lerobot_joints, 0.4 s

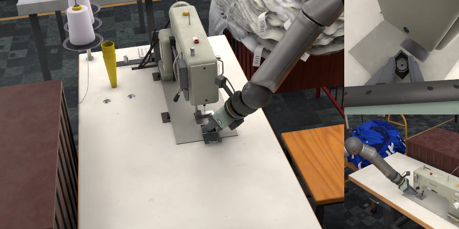R joints 43 61 22 90 53 -28 -55, 649 -373 11, 50 -50 -71, -70 -71 0, 24. Torso joints 501. Camera 860 990 961, -7 -84 -55, -99 13 -8
{"j1.pos": 43.0, "j2.pos": 61.1, "j3.pos": 21.7, "j4.pos": 90.4, "j5.pos": 52.9, "j6.pos": -27.9, "j7.pos": -54.7, "grip.pos": 22, "t1.pos": 501.4}

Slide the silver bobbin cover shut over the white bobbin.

{"j1.pos": 42.4, "j2.pos": 58.9, "j3.pos": 21.0, "j4.pos": 91.2, "j5.pos": 55.2, "j6.pos": -27.0, "j7.pos": -55.9, "grip.pos": 32, "t1.pos": 501.4}
